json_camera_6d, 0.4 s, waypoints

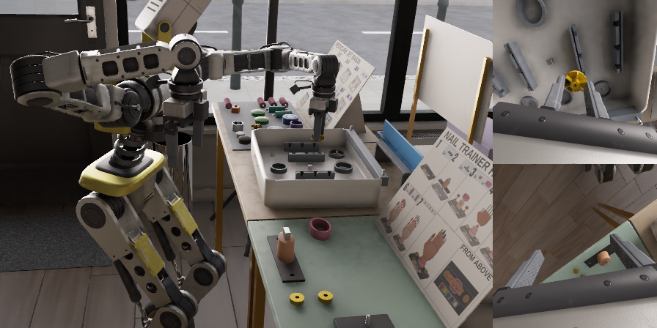R -126 -27 1189, -4 91 41, 34 -38 86, 110. L 216 -91 1704, -4 91 42, 36 -37 85, 32. Base. Camera 740, 4 -91 -42
{"right": {"position": [-0.126, -0.027, 1.189], "rotation": [-0.941, -0.171, 0.292, 0.337, -0.378, 0.862], "gripper": 0.110}, "left": {"position": [0.216, -0.091, 1.704], "rotation": [-0.932, -0.186, 0.312, 0.361, -0.374, 0.854], "gripper": 0.032}, "base": [0.000, 0.000, 0.000]}

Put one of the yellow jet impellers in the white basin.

{"right": {"position": [-0.126, -0.026, 1.189], "rotation": [-0.941, -0.172, 0.292, 0.336, -0.380, 0.862], "gripper": 0.110}, "left": {"position": [0.299, -0.011, 1.591], "rotation": [-0.931, -0.179, 0.317, 0.362, -0.374, 0.854], "gripper": 0.022}, "base": [0.000, 0.000, 0.000]}
